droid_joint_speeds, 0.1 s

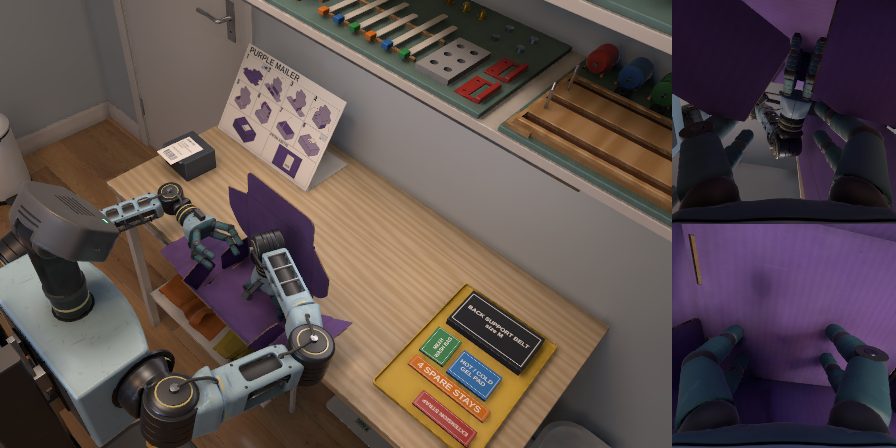R joints 76 18 -87 86 -103 87 148, 474 -23 797, 1 0 -100, -16 99 0, 86, tips 19 -50 132, 19 52 132, -19 50 132, -19 -49 132. L joints 17 41 -21 94 -54 75 17, 447 116 891, -3 -99 -11, 99 -1 -17, 67, tips 18 40 131, 19 -44 131, -19 -44 131, -19 43 131. Torso joints 611. Base. Camera -108 -674 2031, 54 43 -73, 69 -72 8

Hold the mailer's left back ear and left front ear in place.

[0.00, 0.00, 0.00, -0.01, 0.00, 0.00, -0.01, 0.51, 0.000, 0.041, -0.009, 0.000, -0.042, -0.008, 0.000, -0.035, -0.007, 0.000, 0.034, -0.003, 0.02, -0.01, -0.01, -0.02, -0.01, 0.00, 0.00, 0.59, 0.000, -0.032, 0.000, 0.000, 0.028, 0.001, 0.000, 0.030, 0.000, 0.000, -0.030, 0.001, 0.000, 0.000, 0.000, 0.00]
